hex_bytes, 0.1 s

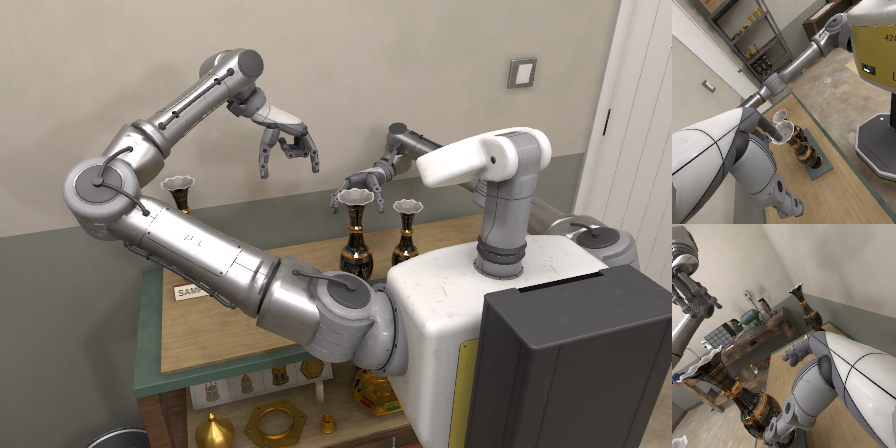R 43 596 1172, -7 37 -93, -100 0 7, 99, tips 9 -7 134, 26 109 135, 7 109 136, -11 43 71. L -107 411 985, 0 100 0, -96 0 -28, 62, tips 10 3 133, 16 -105 135, 7 -47 80, -11 -44 71. Base. Camera 1593, -1 48 88, 100 3 0

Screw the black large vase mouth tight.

done
